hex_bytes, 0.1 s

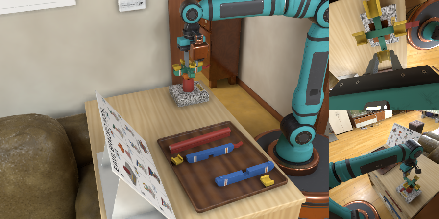R 84 568 1288, 0 100 0, 96 0 28, 31. Camera 764, -3 53 85, 100 6 0

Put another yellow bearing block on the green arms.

8017FF825800800800C9A
